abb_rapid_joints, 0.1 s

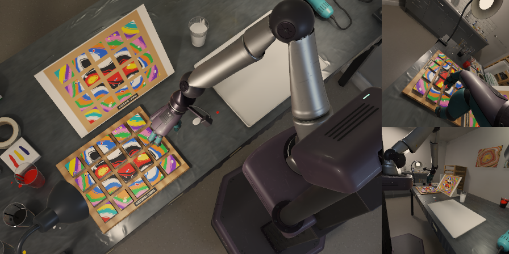R joints 2 41 41 115 28 19 -95, 350 311 151, 1 0 -100, -14 99 0, 59, tips 15 11 124, 21 85 126, 4 86 126, -10 43 56, -22 42 51. Torso joints 709. Base. Camera -64 463 1448, 29 -17 -94, -51 -86 0
MoveAbsJ [1.7,41.2,41.1,115.2,27.5,18.9,-94.9], vmax, fine, tool0;
g_MoveTo 59.1;
Set_thumb [14.9,11.3,124.5];
Set_index [20.9,85.2,125.6];
Set_middle [3.9,85.6,125.7];
Set_ring [-10.3,43.0,56.0];
Set_little [-22.2,41.6,50.6];
Set_torso [709.0];
Set_base [0.0,0.0,0.0];

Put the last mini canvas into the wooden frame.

MoveAbsJ [13.3,37.0,45.1,121.1,27.4,22.6,-99.6], vmax, fine, tool0;
g_MoveTo 59.6;
Set_thumb [15.1,11.4,124.5];
Set_middle [3.8,85.8,125.7];
Set_ring [-10.7,42.4,55.6];
Set_little [-21.7,41.6,50.9];
